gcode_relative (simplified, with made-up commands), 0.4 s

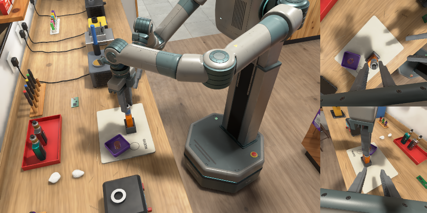R 650 -28 155, 55 43 -71, 62 -79 0, 44. L 714 73 140, 0 0 -100, -80 -60 0, 33. Base. Camera 967 819 881, -34 -63 -70, -86 51 -4

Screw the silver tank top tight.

T2 G91 G1 X0.1 Y-0.3 Z-0.4 A0.0 B0.1 C48.0 S33.4
